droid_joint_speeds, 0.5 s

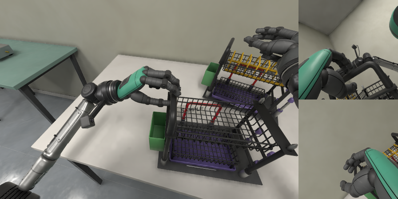R joints 10 40 12 141 5 -53 117, 536 -293 362, 88 48 -6, 48 -86 17, 25, tips 15 27 124, 23 67 125, 6 67 125, -10 40 66, -22 39 59. L joints 32 24 -27 111 131 -58 -70, 391 -53 273, -16 -94 -30, 5 29 -95, 32, tips 15 -23 124, 24 -70 125, 7 -71 125, -10 -41 66, -22 -39 59. Torso joints 197. Base. Head 0 34. Camera 168 0 486, 71 0 -71, 0 -100 0

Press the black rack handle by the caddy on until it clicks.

[0.00, 0.00, 0.00, 0.00, 0.00, 0.00, 0.00, 0.73, 0.000, 0.000, 0.000, 0.000, 0.000, 0.000, 0.000, 0.000, 0.000, 0.000, 0.000, 0.000, 0.000, 0.000, 0.000, 0.51, 0.33, -0.27, 0.17, -0.39, 0.05, 0.63, 0.67, 0.000, 0.000, 0.000, 0.000, 0.000, 0.000, 0.000, 0.000, 0.000, 0.000, 0.000, 0.000, 0.000, 0.000, 0.000, 0.001, 0.000, 0.000, 0.000, 0.00, 0.00]
